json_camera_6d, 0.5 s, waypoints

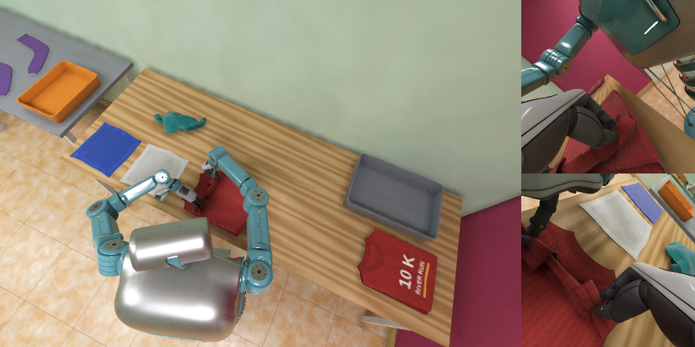R -238 14 1361, 26 55 79, -87 -22 44, 2, tips 15 32 126, 23 48 125, 4 50 126. L -312 157 1286, 26 56 79, -87 -22 44, 2, tips 14 -36 125, 20 -53 126, 5 -53 125. Base. Camera 1296, 8 -44 -90
{"right": {"position": [-0.238, 0.014, 1.361], "rotation": [-0.420, 0.803, -0.423, -0.868, -0.220, 0.445], "gripper": 0.002, "thumb": [0.015, 0.032, 0.126], "index": [0.023, 0.048, 0.125], "middle": [0.004, 0.050, 0.126]}, "left": {"position": [-0.312, 0.157, 1.286], "rotation": [-0.420, 0.800, -0.428, -0.869, -0.218, 0.445], "gripper": 0.002, "thumb": [0.014, -0.036, 0.125], "index": [0.020, -0.053, 0.126], "middle": [0.005, -0.053, 0.125]}, "base": [0.000, 0.000, 0.000]}

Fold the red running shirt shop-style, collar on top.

{"right": {"position": [-0.238, 0.014, 1.362], "rotation": [-0.420, 0.803, -0.424, -0.868, -0.219, 0.445], "gripper": 0.048, "thumb": [0.015, 0.015, 0.125], "index": [0.021, 0.079, 0.125], "middle": [0.004, 0.078, 0.125]}, "left": {"position": [-0.312, 0.157, 1.286], "rotation": [-0.420, 0.800, -0.429, -0.868, -0.217, 0.446], "gripper": 0.049, "thumb": [0.015, -0.015, 0.124], "index": [0.022, -0.079, 0.125], "middle": [0.004, -0.078, 0.126]}, "base": [0.000, 0.000, 0.000]}
